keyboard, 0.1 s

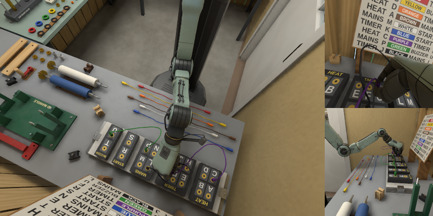R 55 736 39, 19 94 -27, -62 -10 -78, 0, tips 19 43 148, 22 69 150, 8 54 76, -14 52 67. Base. Camera 852, 2 91 41, 100 -2 0

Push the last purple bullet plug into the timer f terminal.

> d2 s7 k1 l3
